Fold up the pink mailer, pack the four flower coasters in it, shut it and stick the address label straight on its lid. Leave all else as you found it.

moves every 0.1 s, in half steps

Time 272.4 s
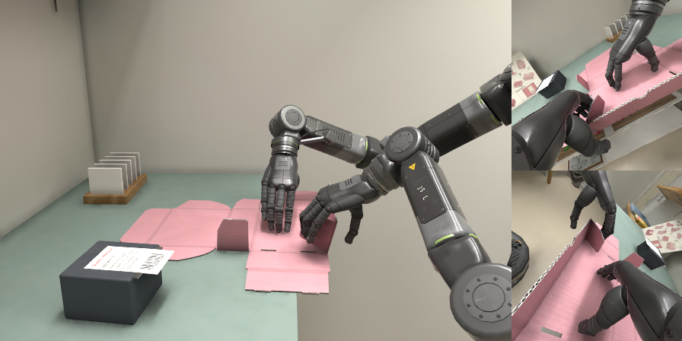C516 R517595490498600498486498401096t516492623i521604625m504606625r487607622l472604602e588572530 L536590456487598515599514495060t515491625i520415625m504415625r488415622l473413609e577581377

L541506529i501500500
L536504522
L522502511
L501498498
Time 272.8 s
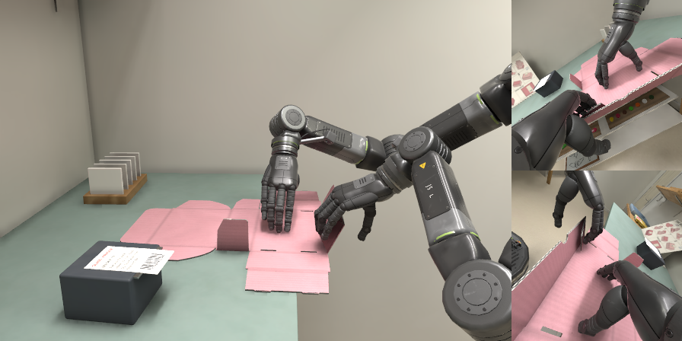C516 R517595490498600498486498401096t516492623i521604625m504607626r487607622l472604602e588572530 L543591462486598515599514495061t515491625i521414625m504415625r488415622l473413609e578583382

Rt500500501m502491502 L466494470i500502501
L443488443
L457488423
Rt499500499 L484478423e508480426
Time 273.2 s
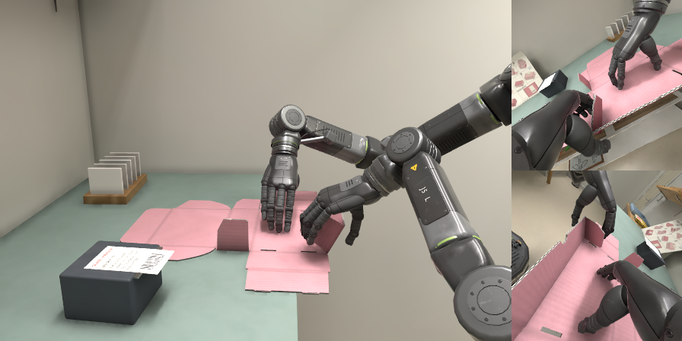C516 R517595490498600498486498401096t516492624i521604625m504606626r487607622l472604602e588572530 L535590451487598515599514495060t515491625i521416626m504415625r488415622l473413609e578580372

Rm501491501 L500444451e487470463
L501420485i500499500
Rt500501500 L501444503
Rt500500501m502492502 L501480503
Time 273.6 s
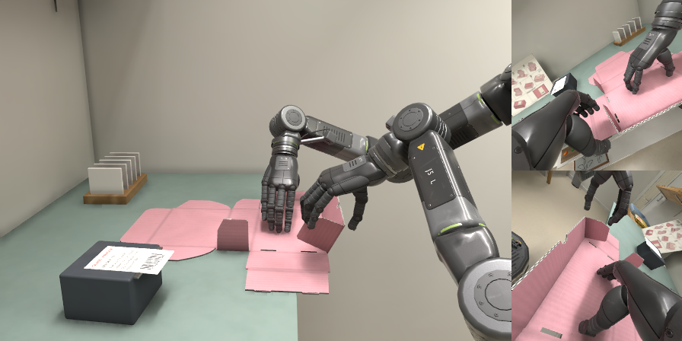C516 R517595490498600498486498401096t515492623i521604625m504606625r487607622l472604602e588572530 L535578445487598515599514495060t515491625i521416626m504415625r488415622l473413609e574575368

hold
Rt500501501
Rt500501500
Rt500500499
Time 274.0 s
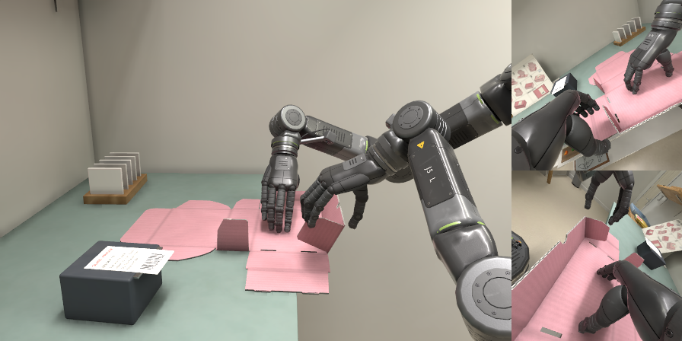C516 R517595490498600499486498401096t516492624i521604625m504606625r487607622l472604602e588572530 L535578445487598515599514495060t515491625i521415626m504415625r488415622l473413609e574574369

L501498503
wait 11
Rm502491503
hold
hold
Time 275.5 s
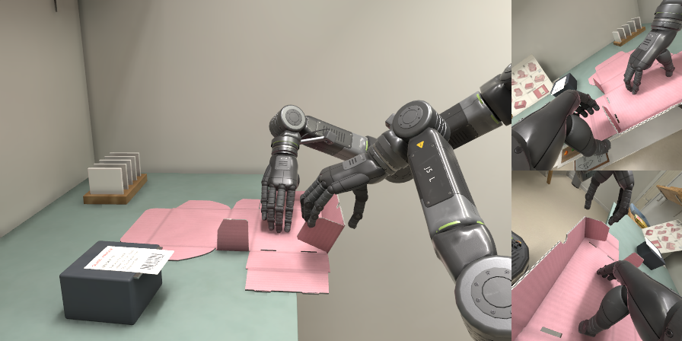C516 R517595490498600498486498401096t516492623i521604625m504606625r487607622l472604602e588572530 L535578445487598515599514495060t515491625i521415626m504415625r488415622l473413609e574574369

Rt500498500
Rt500497500
Rt500496500 Lt500502500i500498500m500498500r500498500l500498500
R505496503 L494498508498512499500t500507500i500493500m500493500r500492500l501496499
R507468499t500503501i500499500m502492501r500499500l500499500 L483496516496528500500t500513500i500487500m500487500r500487500l500492498
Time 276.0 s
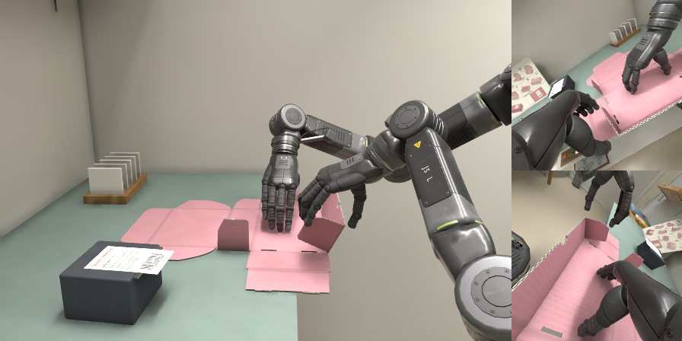C516 R517594490500600499486499401096t515488623i521604625m505601627r487607622l472604602e588572530 L534578446488598515598514488068t515495625i521411626m504411626r487411622l473410609e573574369

R506434501505506498500t500514502i500493501m500494499r500493500l500495503 L479494521494534499500t500516499i500487500m500484500r500487500l500488495
R510408507503514499500t500518502i500489501m498494498r500488500l500492504 L479494521494536499500t500515498i500486498m500485500r500488500l499488494
R519412516503522499500i500493499m498492498r500489500 L479494521496538500500r500492500l499490495
R527434522500528500500t500510500m499490499r500489500l501493503e510488538 L479496521496536500500r500493500l500495497
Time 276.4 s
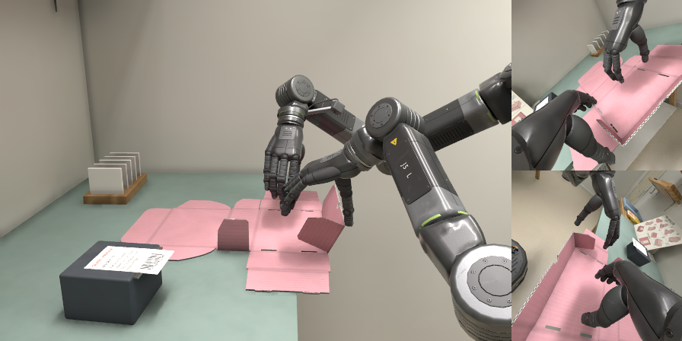C516 R520577493500600501473501404072t516505625i521592626m504592625r488595622l472597606e586568533 L529577451493599513591512461096t515511623i521396624m504395626r487396622l472396603e571570367

R535464528496532498500t499504500i500495499m500495500r500489500l501494503e529502550 L476496522496536500500l500499500
R541492534495534497500t500503500i500496500m500495501r500496500l501491503 L478496523496536500500l500499500
R545504535495536497500i500495500m500496500r500496500l500493502 L478494523495538502500
R546506534496538500500i500496500r500498500 L478494523495538502500
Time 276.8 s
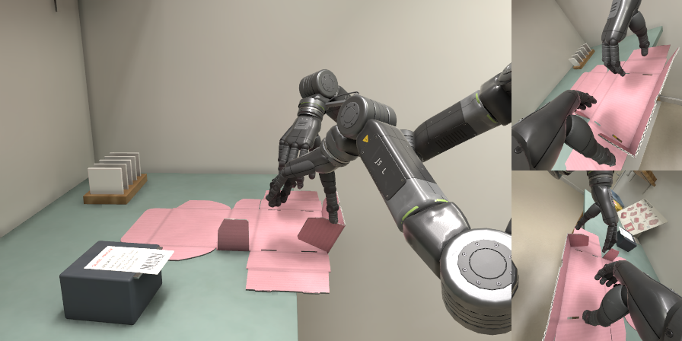C516 R527575499501600498452499412063t515509625i521588626m504586626r488588622l473586610e595571542 L524576455495599510579510439096t515512623i521395624m504394626r487393622l472396603e567566368

R546506534496538498500t500502500i500499500m500499500l499501499 L476496522496536500500
R544504533496536498500t501519498i500491500m500495500 L476496522496536500500
R543504530496538498500t499500500i500498500m500499500 L478496523496538500500
R543506530496538498500 L479494521494536499500
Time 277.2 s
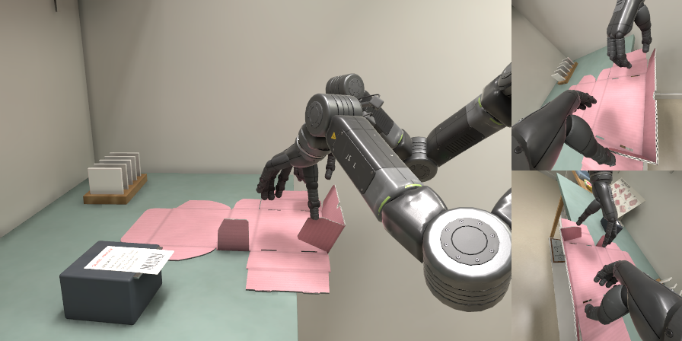C516 R537576506500600495429496430047t516519624i521581626m504582625r488585622l473583611e607577549 L518576460498600507559507419096t515512623i521395624m504394626r487393622l472397603e563561372

R543506530494536499500t499490500i500503500m500502500 L477494520494536499500
R542506527494536499500 L479496521496536500500
R542506527496538498500e553522506 L479496521496538500500
R542504527496536498500 L479496521495538502500
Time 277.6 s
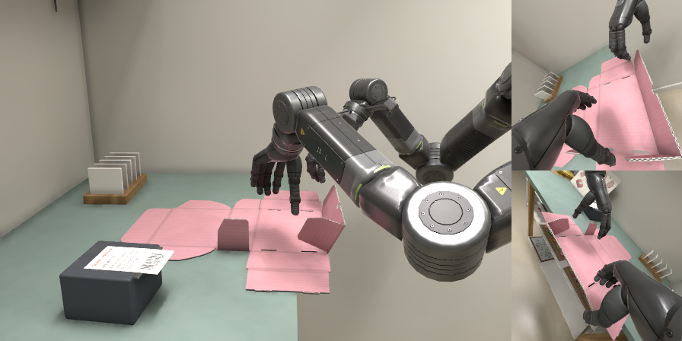C516 R547578513498600490410494456060t515509624i521584626m504584625r488585622l473583611e620582552 L513575465500600502530502405096t515512623i521395624m504394626r487393622l472396603e559556379

R542504527496536498500 L482500522495536502500
R540506527496538498500 L492508525496534500500
R539506526496538498500 L514532527497528501500
R539504526496536498500 L538562527499522502500
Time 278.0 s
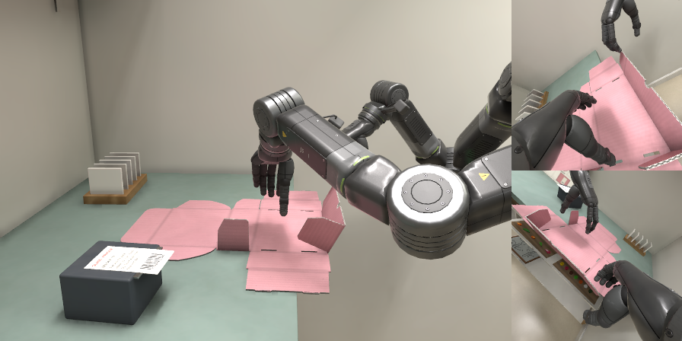C516 R555580520496599488402494483060t515509624i521584626m504584625r488585622l473583611e631586553 L513580471500600499507499400096t515512623i521395624m504394626r487393622l472396603e557553388

R540504524496536498500 L536580518500514500500
R536502522496536498500 L517576506
R524502514498526499500 L504564500
R511500505 L501548498
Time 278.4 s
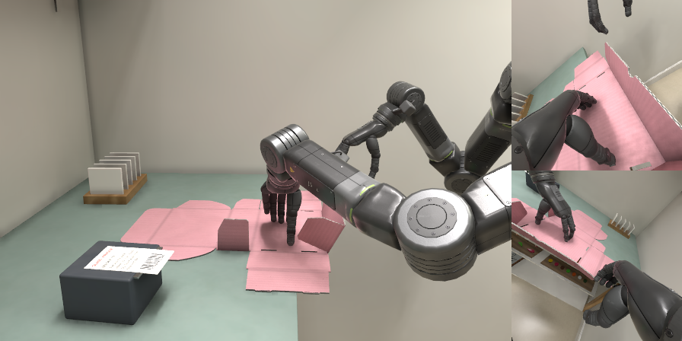C516 R561580524494599486400494505060t515509624i521584626m504584625r488585622l473583611e640588552 L516595473500600500503500400096t515512623i521395624m504394625r487393622l472396603e560561389

L499524497
hold
Lm499499501
hold
hold
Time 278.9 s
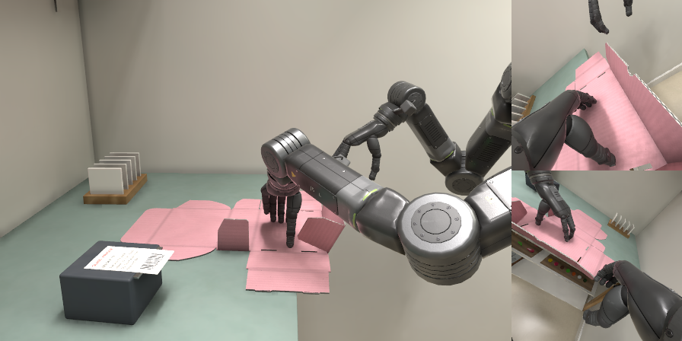C516 R561580524494599487400494505060t515509624i521584626m504584625r488585622l473583611e640588552 L516596473499600502503502400096t515512623i521395624m505394624r487393622l472396603e561562389

hold
Lm499499502
R496500500
Lt501500500m498498502
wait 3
Lt500500499
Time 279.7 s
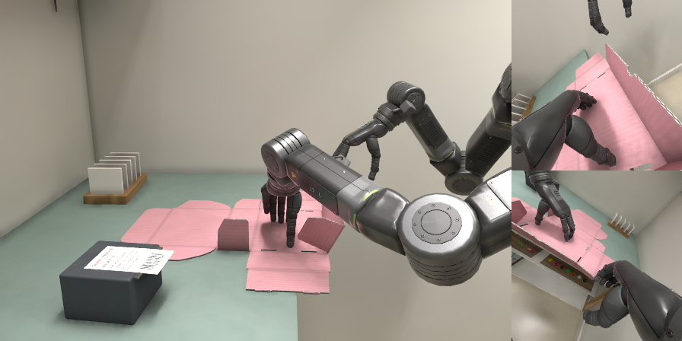C516 R561580524494599487400494505060t515509624i521584626m504584625r488585622l473583611e640588552 L516595473499600503503503400096t515512623i521395624m504394625r487393622l472396603e561562389

Lt500499499
Lt501499500m498497501
Lt501496501
Lt501497502
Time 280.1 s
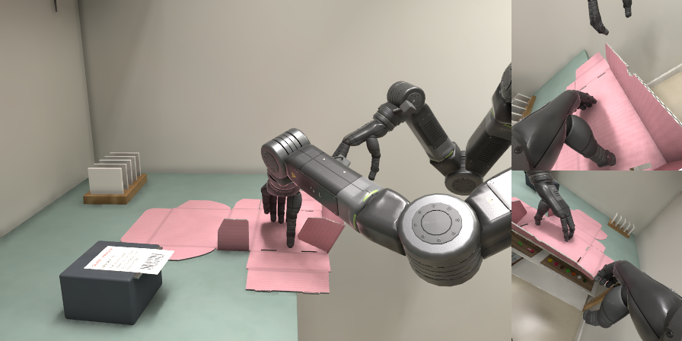C516 R561580524494599487400494505060t515509624i521584626m504584625r488585622l473583611e640588552 L516595473499600503503503400096t516511622i521395624m504394625r487393622l472396603e561563388

L501520498
L501520498
hold
Lt500497500m498497501
hold
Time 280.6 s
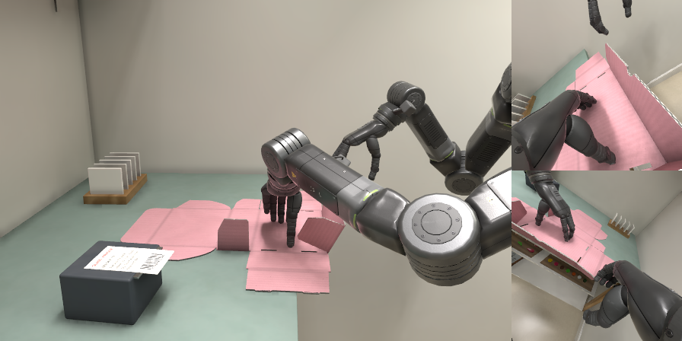C516 R561580524494599487400494505060t515509624i521584626m504584625r488585622l473583611e640588552 L516595473499600503503503400096t515510623i521395624m504394626r487393622l472396603e561562389

hold
hold
Lm498497500
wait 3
Lt501499500
hold
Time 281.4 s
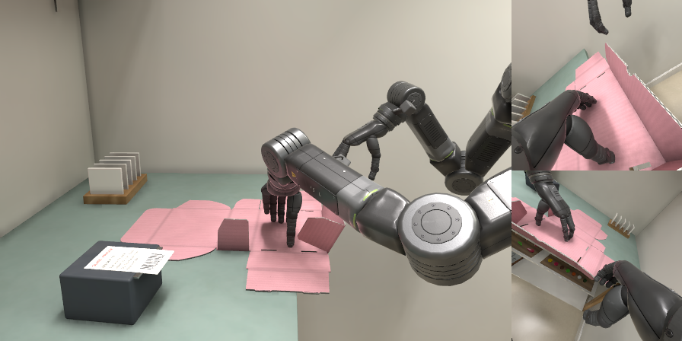C516 R561580524494599487400494505060t515509624i521584626m504584625r488585622l473583611e640588552 L517595473499600502503502400096t515509623i521395624m504393625r487393622l472396603e561562389

R489526499500502504500
R479564497500502513500e556532458
R464568496500502513500
R447540494500502509500
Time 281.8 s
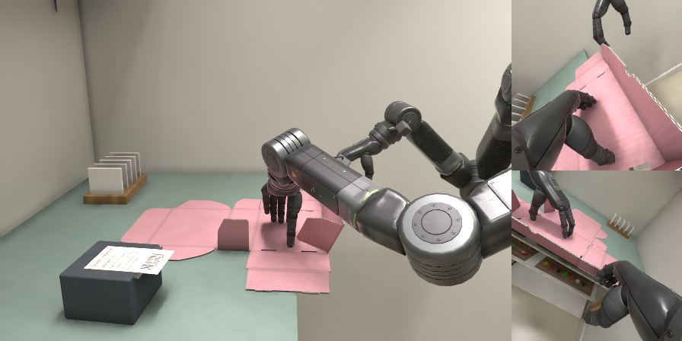C516 R555591523486598487401487506060t515509624i521584626m504584625r488585622l473583611e647592546 L517595473499600502503502400096t515509623i521395624m504393625r487393622l472396603e561563389

R432510489 Lm498497501
R426492479 Lt501498501
R434484463
R446484447
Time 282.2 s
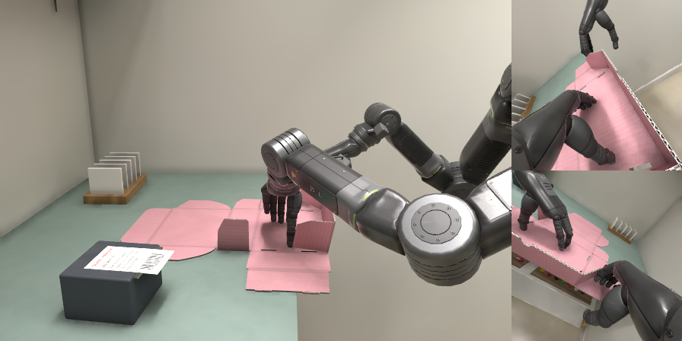C516 R543590519485598487401486507059t515509624i521583626m504584625r488585622l473583611e633593542 L517595473499600502503502400096t515510623i521395624m504394625r487393622l472396603e561562389

R467490435 Lt501498500
R491498429i501502500
R509504436
R523508449 Lt501498501
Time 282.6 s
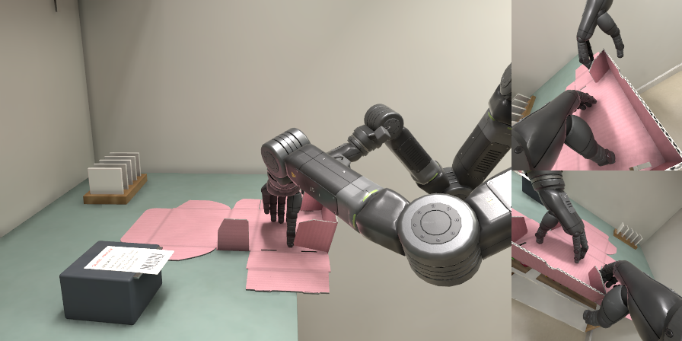C516 R540589503485598487401486507060t515509624i521585626m504584625r488585622l473583611e626595535 L516595473499600502503502400096t516509623i521395624m504393625r487393622l472396603e561562389

R530512461
R532512471 Lt501499500
R523508480i500499499 Lt501498500
Ri500498499 Lt501499500
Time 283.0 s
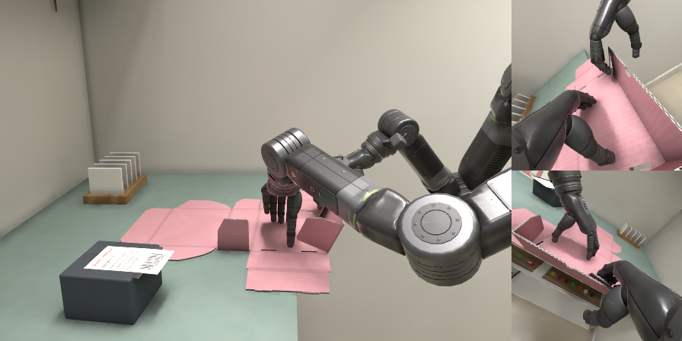C516 R546591497485598487401486507061t515509624i521586625m504584625r488585622l473583611e630597532 L517595473499600502503502400096t516509623i521395624m504393625r487393622l472396603e561562389

R483496521 Lt501498501m498497500
R455486556t500501500i500498500m500499500l499505498
R454484580500498500500t500506500i500499501m500495500r500494500l499501498
R477488587500494500500r500489500l499496498
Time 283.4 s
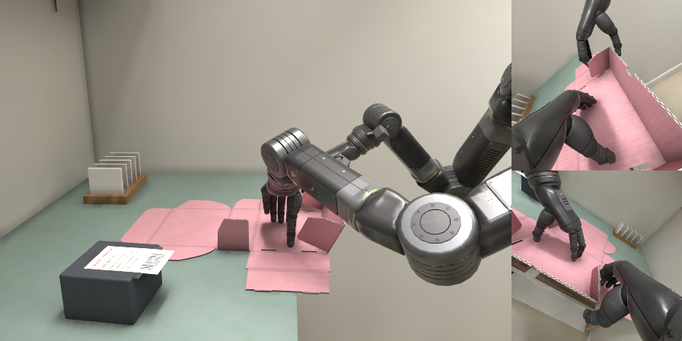C516 R539589510486598487401486505056t515512624i521584625m504582625r488583622l473584610e627594537 L516595473499600502503502400096t516509623i521395624m504394625r487393622l472396603e561562389

R484486577503484499500t500505500m500495500r500494500l500494499 Lt500499500
R473478556504472500500t500504500m500495500r500495500l500498499
R455474538505466503500t500504500m500495500l500497500
R441478529505464503500
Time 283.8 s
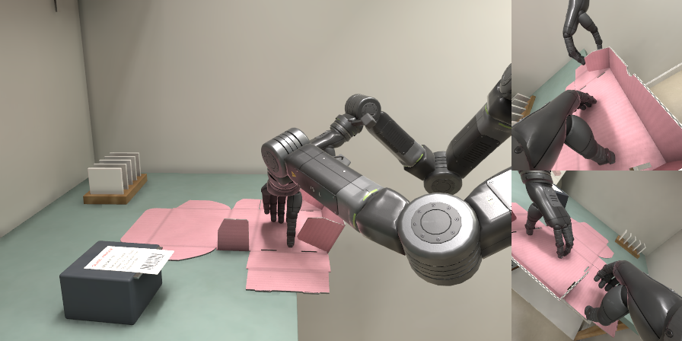C516 R532584521488598487402486484048t515517624i521584626m504575625r488576622l473579609e623587547 L517595473499600502503502400096t515509623i521395624m504394625r487393622l472396603e561562389

R429488521505462503500t500504500i500497500m500499500
R423494516505462504500t501518497i499489499m500495499e437466500
R420498512504464506500t500501500i500495500m500499500
R417500510504464506500i500495500 Lm498497501
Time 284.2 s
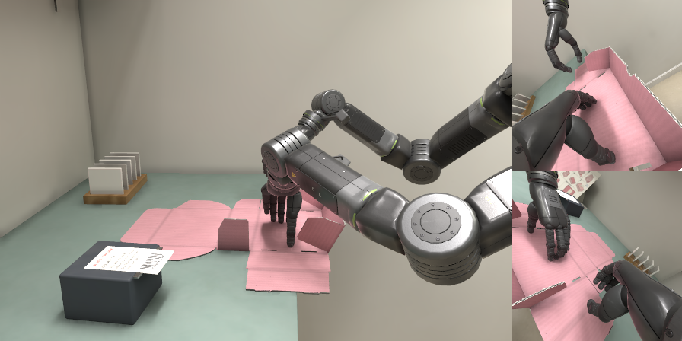C516 R515583524489598487412484456034t515526623i521577625m504572625r488575622l472577609e609579548 L516595473499600502503502400096t516510623i521395624m504394625r487393622l472396603e561562389

R421502510504464506500i500498500m500502500
R426502510501464507500i500497500
R437506511497466512500m500501500 Lm498496501
R450512511490470520500
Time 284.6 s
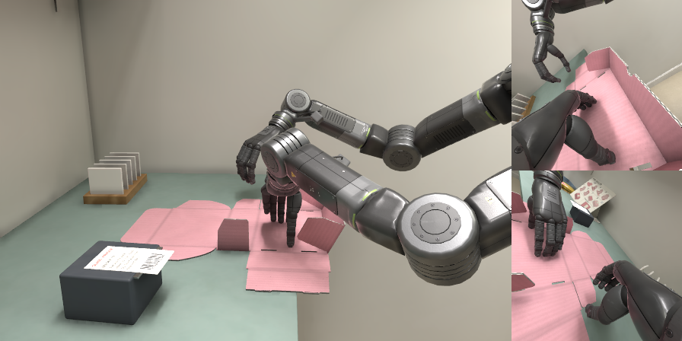C516 R500584526486597482428478435040t515520624i521574625m504574625r488575622l472577609e595569545 L516595473499600502503502400096t516510623i521395624m504394625r487393622l472396603e561562389

R461518512487474522500
R462520510487472522500
R470514507490480515500
R487506503496492507500
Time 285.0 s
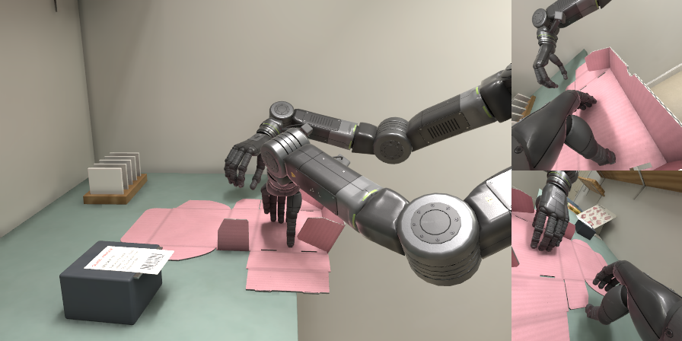C516 R493588527478593470443463427040t515520624i521574625m504574625r488575622l472577609e588563542 L516595473499600503503503400096t516510623i521395624m504394625r487393622l472396603e561562389

hold
Lt499498500
R500500500500500500500
hold
Lt499497501
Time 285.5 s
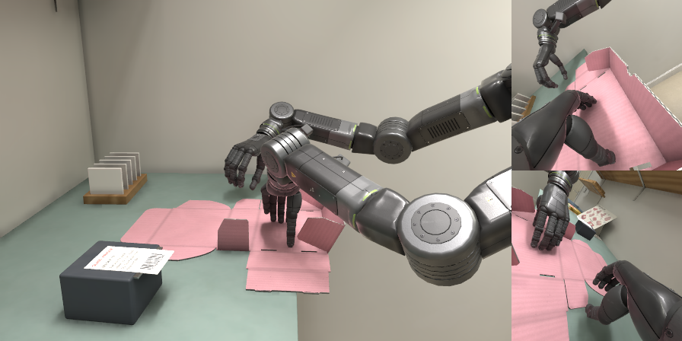C516 R493588527477593471443463427040t515520624i521574625m504574625r488575622l472577609e588563541 L516595473499600502503502400096t516509623i521395624m504394625r487393622l472396603e561562389

hold
hold
hold
Lt499498500
hold
Lm497496500
hold
hold
hold
Lm497496501
Lt499498500
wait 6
Lm497496500
hold
hold
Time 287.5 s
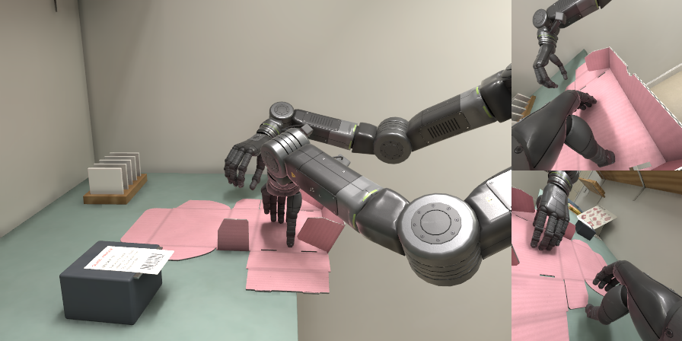C516 R493588527477593471443463427040t515520624i521574625m504574625r488575622l472577609e588563541 L516595473499600502503502400096t515509622i521395624m504393625r487393622l472396603e561562388

R501522498
R501540494
R500532487
R498508481 Lt499499501
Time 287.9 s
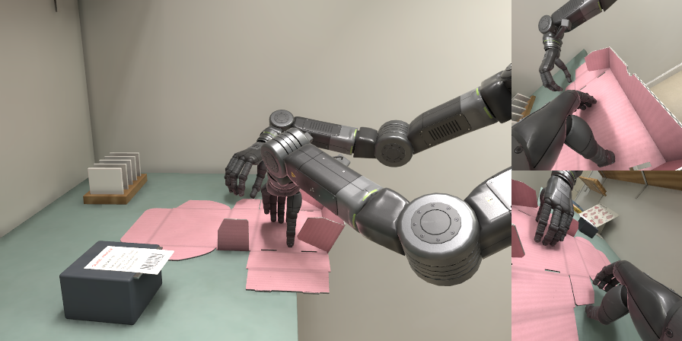C516 R493593526477593471443463427040t515520624i521574625m504574625r488575622l472577609e588565540 L516595473499600502503502400096t515509622i521395624m504393625r487393622l472396603e561562389

R497500479
R498498481
R500492487
R500482491t503503500
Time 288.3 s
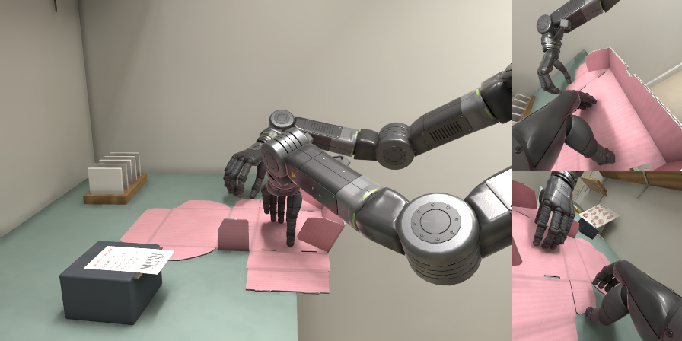C516 R493593523477593471443463427043t512516624i521574625m504574625r488575622l472577609e588566539 L516595473499600502503502400096t515509623i521395624m504394625r487393622l472396603e561562389

R499468488t504505500
R499458484t505507500
R497456470507494495500t506508500
R495460455515488487500t507510500
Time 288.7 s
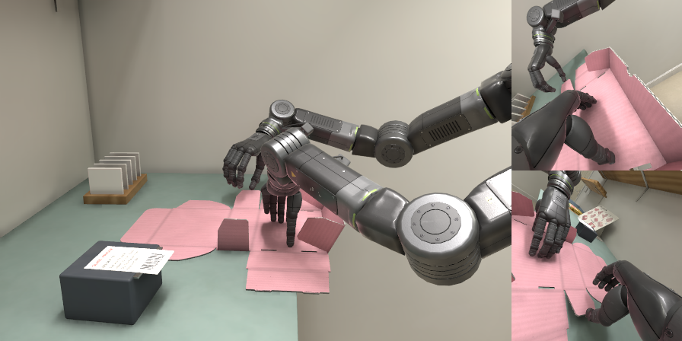C516 R493585520479594473444466425046t511513625i521574625m504574625r488575622l472577609e587564539 L517595473499600502503502400096t515509623i521395624m504394625r487393622l472396603e561562389

R493464437520488483500t508511499
R493476423519488485500t509513499 Lm497494500
R495496411512488490500t510514499
R495524411505488494500t511515499
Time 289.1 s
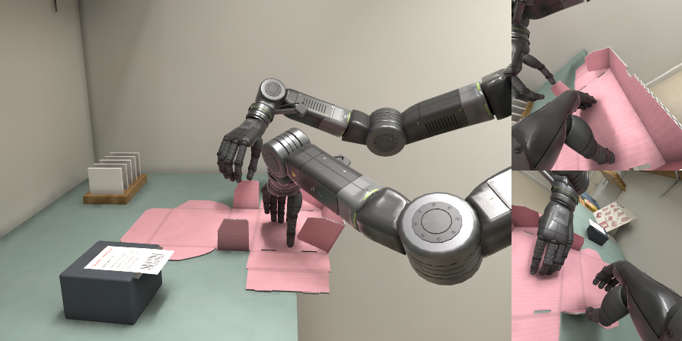C516 R492577506489598485449481416038t514521624i521574625m504574625r488575622l472577609e579556533 L517595473499600502503502400096t514509623i521395624m503394625r487393622l472396603e561562389

R495552424502490496500 Lt501499500m498495500
R496554445498492499500t503497501
R500550460498492499500t500494501 Lm498496500
R499540470t498493501
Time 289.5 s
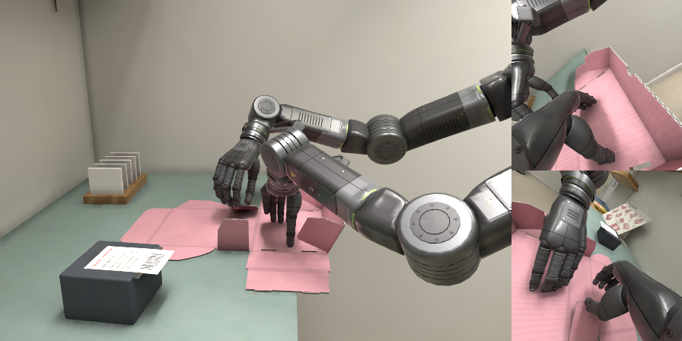C516 R491586494492599485454483413030t521529623i521574625m504574625r488575622l472577609e578559526 L516595473499600502503502400096t516508623i521395624m504392625r487393622l472396603e561562389

R499524484t497493501
R501506498501498503500t496499501i500497500m500497500r500496500l500497500 Lm498497501
R504478520506486505500t496502501i500495500m500495500r500494500l500495500
R506460538513474511500i500495500l500495500 Lt500499501
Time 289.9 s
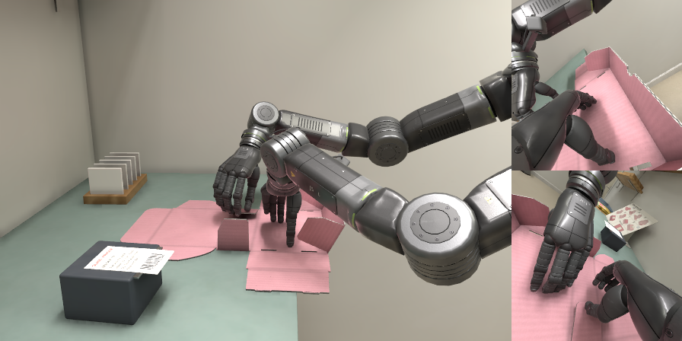C516 R491590491492599486457484411034t518523624i521573625m504573625r488574622l472576609e577559525 L516595473499600502503502400096t516509623i521395624m504393625r487393622l472396603e561562389

R506462547518470513500t498504500i500495500m500495500r500494500l500495500
R508480546518470513500t499505500i500495500m500495500r500494500l500495500
R506492547515472514500t499505500i500495500m500495500r500494500l500495500 Lt500499499
R506502547514476512500t500505500i500495500m500495500r500494500l500495500 Lt500499499
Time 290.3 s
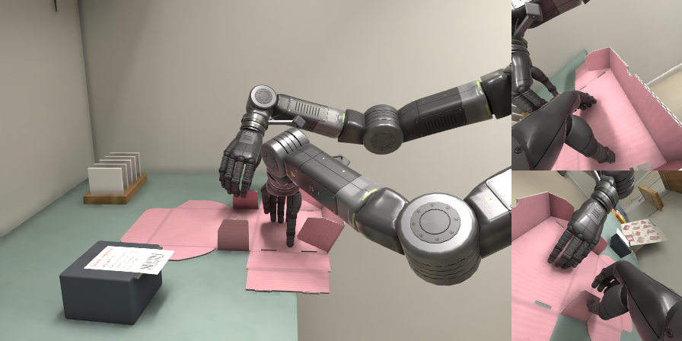C516 R492584503482598496481493402021t515529625i521566625m504566625r488565622l472568609e576553529 L516595473499600502503502400096t516509623i521395624m504393625r487393622l472396603e561562389

R507508546514480512500t500505500i500495500m500495500r500494500l500495500 Lm499497500
R507510541511484510500t500505500i500495500m500495500r500494500l500495500 Lt500498501
R504508524506492505500t500505500i500495500m500495500r500494500l500495500
Rt500505500i500495500m500495500r500494500l500495500
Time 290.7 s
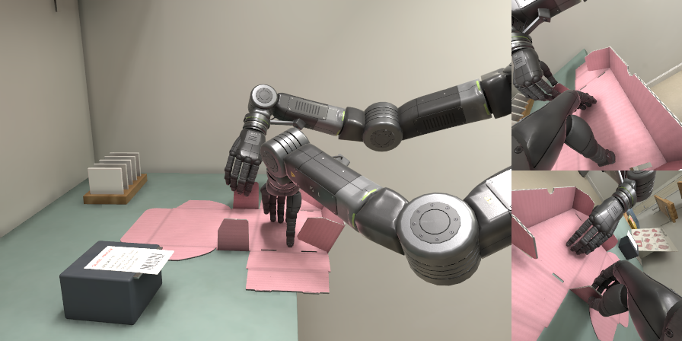C516 R493585511476597502493500400010t515535625i521560626m504560625r488558622l472562609e577552533 L516595473499600502503502400096t516509623i521395624m504393625r487393622l472396603e561562389

Rt500505500i500495500m500495500r500494500l500495500
Rt500505500i500494500m500495500r500495499l500495500 Lm498498501
Rt500506500i500494500m500495500l500495500 Lt500499500
Rt500502499m500497500r500497499l500494500
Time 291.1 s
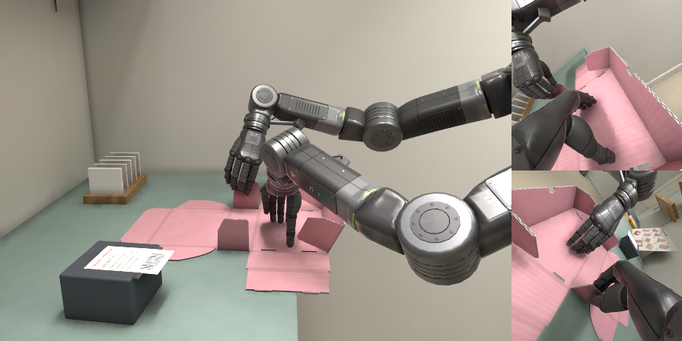C516 R493585511476597502493500400001t515539625i521554626m504554626r487552622l472556609e577552533 L516595473499600502503502400096t516509623i521395624m504393625r487393622l472396603e561562389

Rt501514495i500494497m500498498r500497500
Rt502525488i499489494m500495496l501497500
Rt504533483i499485492m501493496r501497499
Rt504531484r501495498 Lt499499500
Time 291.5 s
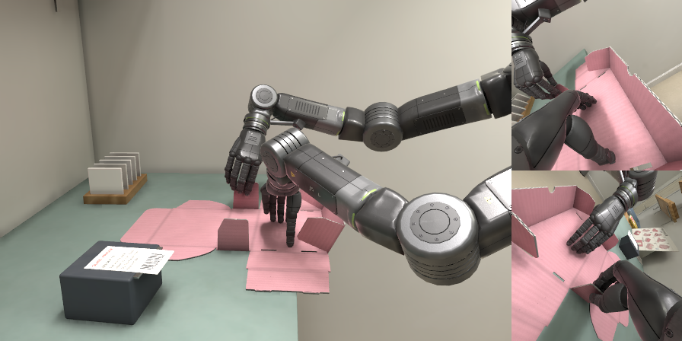C516 R493586511476597502493500400000t515542624i522554625m504554625r487551622l472552609e577552533 L516595473499600502503502400096t516509623i521395624m504393625r487393622l472396603e561562389

Rt503529485i498483492m501492496l500499500 Lt499498500
R504498500m500491496
Rr500498499
Ri491483492 Lt499498501m498499501
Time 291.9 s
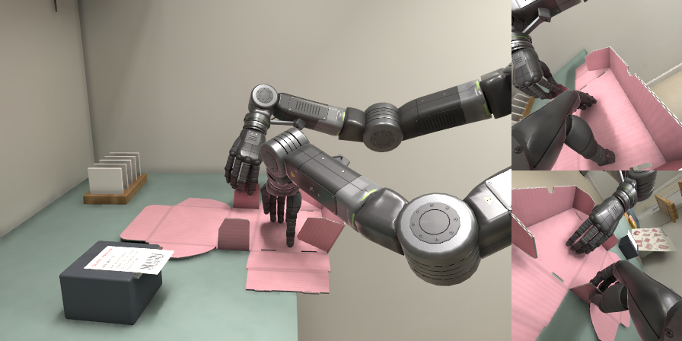C516 R493585511475597502493500400000t517541624i528553625m504554625r488547621l472551609e577553533 L516595473499600502503502400096t516509623i521395624m504393625r487393622l472396603e561562389

hold
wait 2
R502500501 Lt499499500
hold
Rt503529486i495481491m501491495r501500500
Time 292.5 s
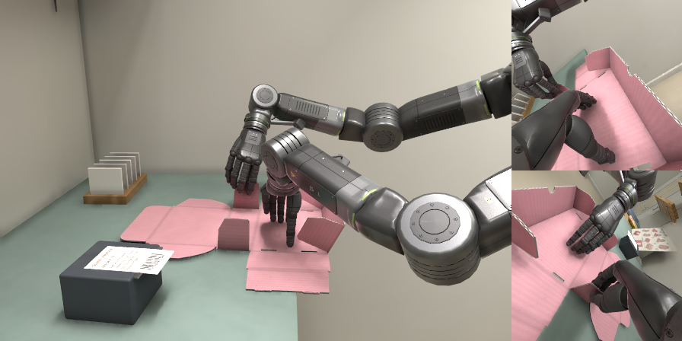C516 R493585511475597502493500400000t516542624i525554626m504554625r487547621l472551609e577553533 L516595473499600502503502400096t516509623i521395624m504393625r487393622l472396603e561562389

hold
hold
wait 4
Lm498499502
hold
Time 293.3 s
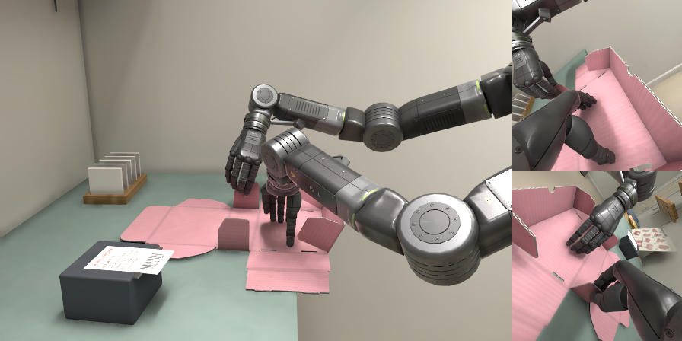C516 R493585511475597502493500400000t516542624i520554626m505555625r488548621l472551609e577552533 L516595473499600502503502400096t515509623i521395624m504393625r487393622l472396603e561562389

hold
Lm498499501
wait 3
Lm498499500
hold
hold
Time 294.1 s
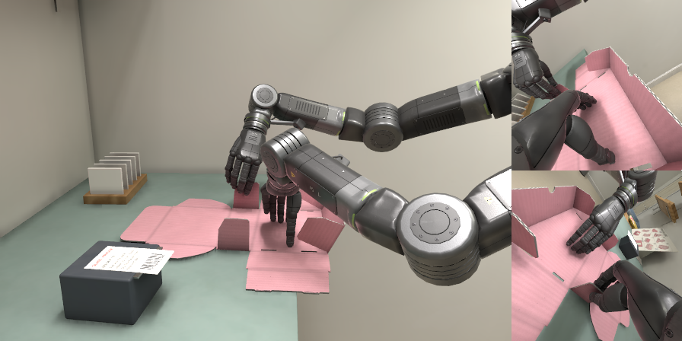C516 R493585511475597502493500400000t516542624i520554626m505555625r488548621l472551609e577552533 L516595473499600502503502400096t515509623i521395624m504394625r487393622l472396603e561562389

hold
Rt502528486i499481491m500489494
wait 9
Rt501527486 Lm498499502
Lt500498500
hold
Rr500500501
